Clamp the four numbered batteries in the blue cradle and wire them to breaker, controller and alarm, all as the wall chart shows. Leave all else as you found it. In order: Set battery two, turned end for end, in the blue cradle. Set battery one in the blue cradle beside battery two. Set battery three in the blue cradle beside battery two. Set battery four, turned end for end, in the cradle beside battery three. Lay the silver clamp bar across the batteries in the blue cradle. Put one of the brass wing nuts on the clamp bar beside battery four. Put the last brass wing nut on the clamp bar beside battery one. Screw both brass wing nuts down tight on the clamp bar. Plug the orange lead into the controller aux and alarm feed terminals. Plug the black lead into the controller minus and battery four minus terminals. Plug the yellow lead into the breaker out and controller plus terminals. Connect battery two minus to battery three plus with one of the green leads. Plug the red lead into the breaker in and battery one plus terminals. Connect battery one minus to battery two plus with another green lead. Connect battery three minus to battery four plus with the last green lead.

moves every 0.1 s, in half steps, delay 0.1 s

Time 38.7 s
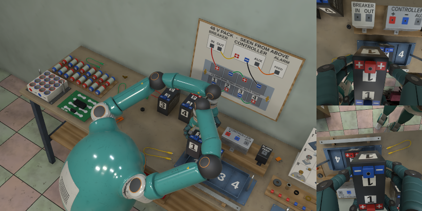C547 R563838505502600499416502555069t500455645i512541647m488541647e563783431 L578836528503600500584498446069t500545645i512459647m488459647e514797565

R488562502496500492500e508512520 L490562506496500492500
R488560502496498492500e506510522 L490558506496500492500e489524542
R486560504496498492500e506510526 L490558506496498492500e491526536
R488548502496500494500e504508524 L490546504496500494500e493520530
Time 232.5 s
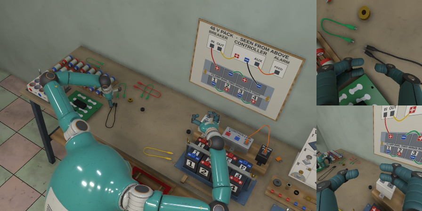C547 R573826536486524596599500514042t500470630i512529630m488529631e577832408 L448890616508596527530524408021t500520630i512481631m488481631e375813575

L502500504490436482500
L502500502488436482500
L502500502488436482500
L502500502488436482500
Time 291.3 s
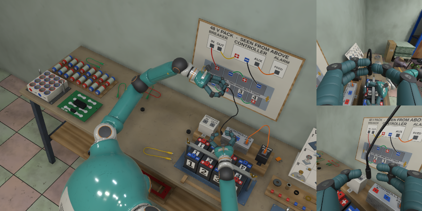C547 R597837517503491600595469495029t500476630i512522630m488521631e586847385 L587767518586523454453500412003t500512629i512494630m488491632e493809570

R500500500t500503500i500495500m500495500
Rt500504500i500495500m500495500
Rt500504500i500495500m500495500
Rt500504500i500495500m500495500
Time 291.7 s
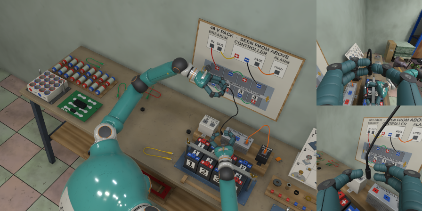C547 R597837517503491600595469495019t500480630i512516630m488516631e586847385 L587767518586523454453500412003t500512629i512494630m488491632e493809570

Rt500504500i500495500m500495500
Rt500504500i500495500m500495500
Rt500504500i500495500m500495500
Rt500505500i500495500m500495500
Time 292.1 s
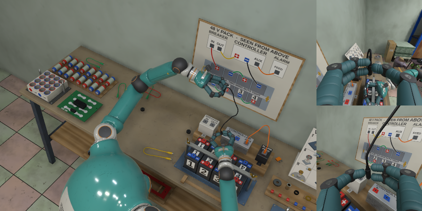C547 R597837517503491600595469495009t500484630i512510630m488510631e586847385 L587767518586523454453500412003t500512629i512494630m488491632e493809570

R500498500t500505500i500495500m500495500
Rt500501499i500500499m500499499
Rt500509493i500494496m500492494
Rt500517486i500487490m500486489
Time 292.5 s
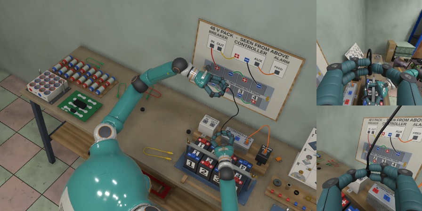C547 R597837517503491600595469495004t500487630i512508631m488507631e586847385 L587767518586523454453500412003t500512629i512494630m488491632e493809570

Rt500522482i500481487m500483488
Rt500517488i500484490m500485491
Rt500514492i500487493m500487493
Ri500488494
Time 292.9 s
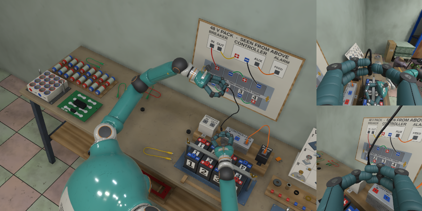C547 R597837517503491600595469495000t500497623i512499625m488499625e586847385 L587767518586523454453500412003t500512629i512494630m488491632e493809570

Rt500514491i500487493m500488493
Rt500515490i500487492
Rt500513491i500489492m500489493
Rt500509494i500492494m500492495
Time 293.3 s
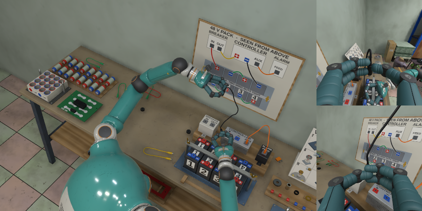C547 R597837517503491600595469495000t500499624i512499627m488499627e586847385 L587767518586523454453500412003t500512629i512494630m488491632e493809570

R500502502t500496500i500506500m500507500
R498504502t500477504i500521503m500522503
Rt500472504i500526503m500526503
R500500500t500475504
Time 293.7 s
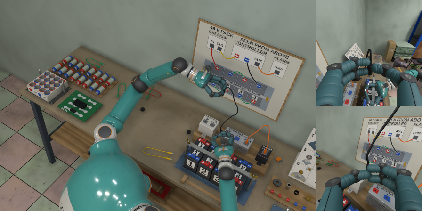C547 R596837517503491600595469495004t500488626i512509629m488509628e586848385 L587767518586523454453500412003t500512629i512494630m488491632e493809570

Rt500486502i500516502m500516502
hold
Ri500505500m500505500
R500498488t500500501
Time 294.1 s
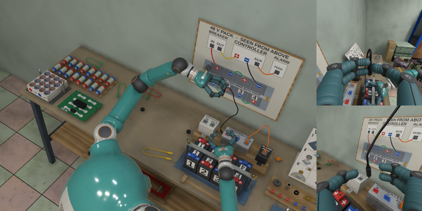C547 R596837517503491600595469495043t500469629i512528631m488529631e586847385 L587767518586523454453500412003t500512629i512494630m488491632e493809570

R497494468t500501500i500500499m500500499
R499486450496502504500
R507476442486504514500
R513468446480506522500e489464450
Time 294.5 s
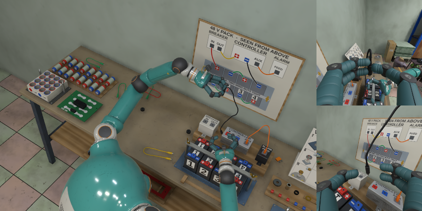C547 R597835509504494600596472494043t500469629i512529630m488529630e585845379 L587767518586523454453500412003t500512629i512494630m488491632e493809570

R515462452478508524500 Le496496502
R517466456476508526500
R519460458476510524500
R517468462478508522500
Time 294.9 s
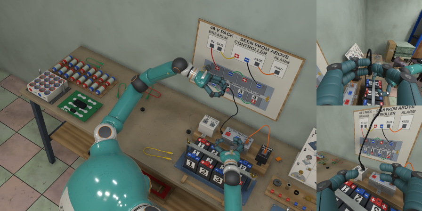C547 R601828498510512599599489492043t500470629i512529630m488529630e582836369 L587767518586523454453500412003t500512629i512494630m488491632e492808570

R513474468484506518500
R508484478490504512500
R504492490496502506500
hold
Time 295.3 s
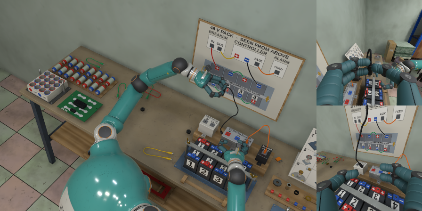C547 R603824492512524596599500488043t500470629i512529630m488529630e580828366 L587767518586523454453500412003t500512629i512494630m488491632e492809570

hold
hold
hold
R489536528504496500500i500501500
R477572556508492498500
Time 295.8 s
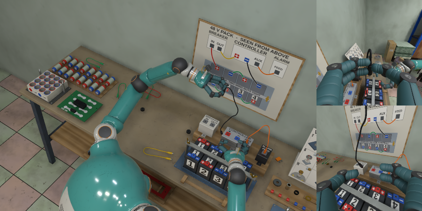C547 R603824493512523597599500488043t500470629i512529630m488529630e580828366 L587767518586523454453500412003t500512629i512494630m488491632e492809570

R471588569510492498500
R473580563512492500500
R481548538
R494516512
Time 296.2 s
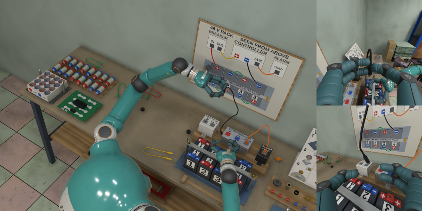C547 R597841507505516599600501495043t500470629i512530630m488529630e584839375 L587767518586523454453500412003t500512629i512494630m488491632e492809570

hold
hold
hold
hold
hold
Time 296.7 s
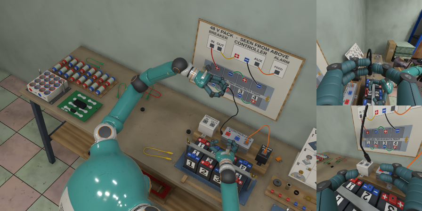C547 R597842507505516599600500494043t500470629i512530630m488529630e584841376 L587767518586523454453500412003t500512629i512494630m488491632e492809570

hold
R500498504504498494500
R500496510510498488500
R500494516516498482500
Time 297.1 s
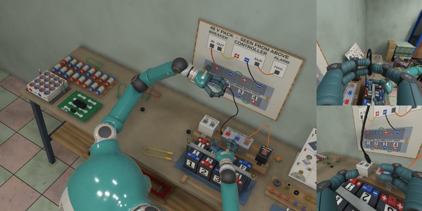C547 R597841508505513599600497495043t500470629i512530630m488529630e584841376 L587767518586523454453500412003t500512629i512494630m488491632e492809570

R500492520518498478500
R500492522518496476500
R500492520518496478500
R500494512512498486500
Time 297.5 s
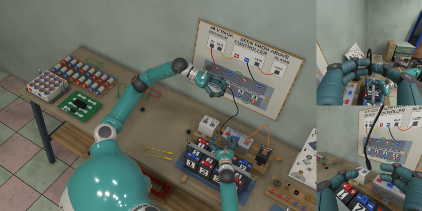C547 R597839512504499600598481496043t500470629i512530630m488529630e585844379 L587767518586523454453500412003t500512629i512494630m488491632e492809570

hold
hold
hold
R500498508508500490500t500506500i500495500m500496500
R500494516516498482500
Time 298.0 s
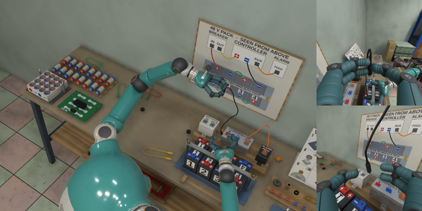C547 R597839513503496600597478496043t500470629i512530630m488529630e585844381 L587767518586523454453500412003t500512629i512494630m488491632e492809570

R500494524512498488500m500495500
R500492526i500495500m500496500
R500498518t500502500i500495500m500496500
Rm500496500
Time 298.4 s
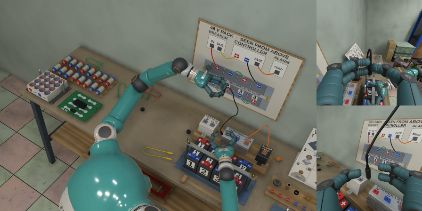C547 R597837518501488599595470495032t500475629i512525630m488524630e586845386 L587767518586523454453500412003t500512629i512494630m488491632e492809570

Rt500502500i500495500m500496500
Rt500503500i500495500m500496500
Rt500503500m500496500
Rt500504500i500495500m500496500
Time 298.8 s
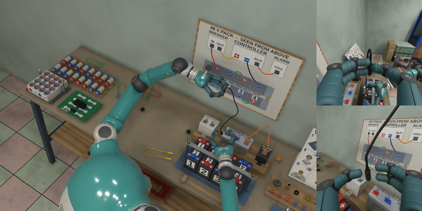C547 R597837518502488599595470495025t500477629i512519630m488520630e586845386 L587767518586523454453500412003t500512629i512494630m488491632e492809570

Rt500504500i500495501m500496501
Rt500504500m500496501
Rt500504500i500495500m500495500
Rt500504500i500494500m500495500
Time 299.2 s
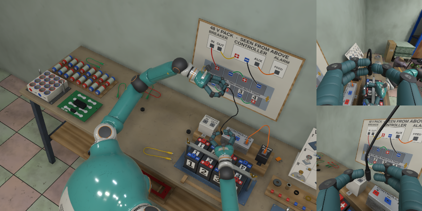C547 R597837518502488599595470495016t500482630i512514631m488516631e586845386 L587767518586523454453500412003t500512629i512494630m488491632e492809570

R500498500t500504500i500494500m500495500
Rt500504500i500495500m500495500
Rt500500499i500499499m500500499
Rt500508494i500493495m500493496
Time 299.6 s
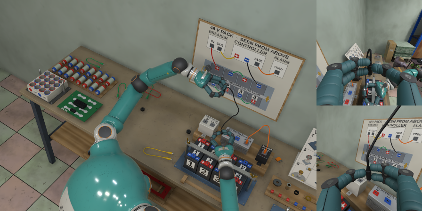C547 R597837518502488599595470495008t500485630i512509632m488511631e586845386 L587767518586523454453500412003t500512629i512494630m488491632e492809570

Rt500517487i500486490m500487491
Rt500523482i500480486m500480487
Rt500522484
Rt500521485
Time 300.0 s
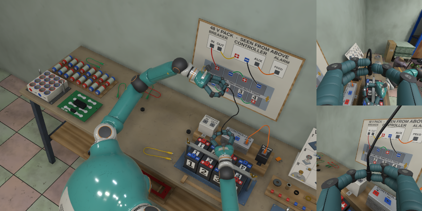C547 R597837518502488599595470495004t500488627i512507630m488510630e586845386 L587767518586523454453500412003t500512629i512494630m488491632e492809570

hold
R500500498 L500504500
R502498492496504504500 L504528502500500498500
R506496484492508512500 L506558504498498496500
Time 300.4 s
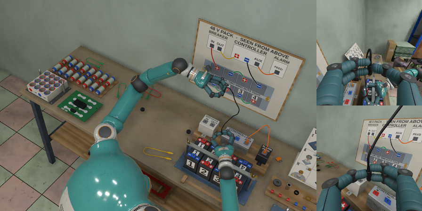C547 R597837518502489599595470495003t500488627i512508630m488510630e586845386 L587768518586522454453500412003t500512629i512494630m488491632e492809570

R510498476492510516500 L510590506498496496500
R514494474494510514500 L512610506498494496500
R512494476494510514500 L512620506498494496500
R510494478492512514500 L512620506500496496500
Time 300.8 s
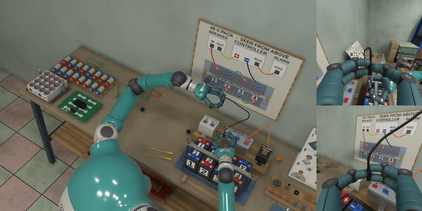C547 R599836513510495599597480489003t500488627i512508630m488509630e583861385 L589789519588519457456500410003t500512629i512494630m488491632e487820576

R512496478492512514500 L514620506500496494500
R512494478492510514500 L514620506498494494500
R510494478492510514500 L512620506498494496500
R510494478492510514500 L512616506500494496500
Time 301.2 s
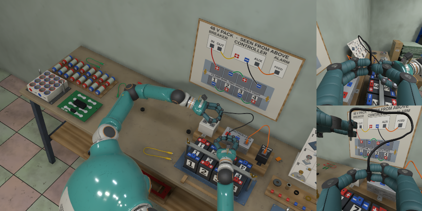C547 R602835508519502598598490482003t500488627i512508630m488509630e581864384 L593815521591515461460501408003t500512629i512494630m488491632e482834580

R512494478492510514500 L510598504500496496500
R510494478492510514500 L508572504498496498500e492548496
R506496486 L504538502
R502498496498502502500
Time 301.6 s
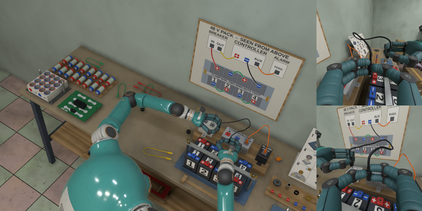C547 R604834503525510596597498475003t500488627i512508630m488509630e581863382 L595834522592513464464501407003t500512629i512494630m488491632e479848580

hold
hold
hold
R516508496500498500500 L520506508502498500500
